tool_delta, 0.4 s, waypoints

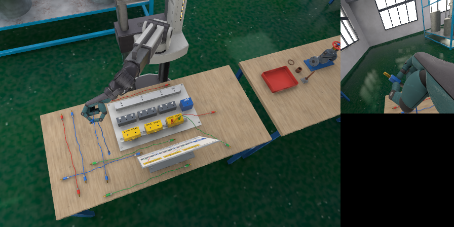R -255 923 388, -9 57 -82, -100 -7 6, 0, tips 18 36 105, 19 58 105, 7 32 71, -8 29 65, -18 31 58. Base. Camera 2276, 8 90 43, 100 -9 0

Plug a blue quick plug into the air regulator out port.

R500499501t500505496i501496498m500500500r500500499l501500501 B498499500
